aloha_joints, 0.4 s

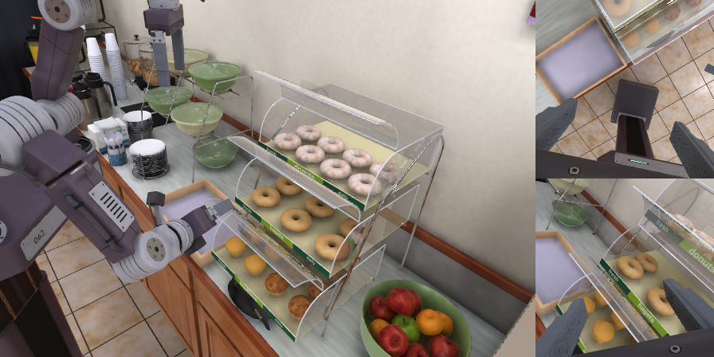R joints 10 48 97 78 70 -5, 517 -28 1335, 21 89 -39, 77 9 63, 90. L joints 0 15 52 0 112 0, 390 187 1589, 0 0 -100, 0 -100 0, 110. Torso joints 990. Camera 683 -649 1866, -5 83 -56, 100 9 3
[0.000, 0.266, 0.916, -0.001, 1.959, 0.000, 1.00, 0.183, 0.831, 1.699, 1.369, 1.215, -0.096, 0.82, 0.990]

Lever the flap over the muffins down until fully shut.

[0.000, 0.267, 0.915, 0.000, 1.960, -0.001, 1.00, 0.026, 0.867, 1.898, 1.913, 0.978, 0.066, 0.82, 0.991]
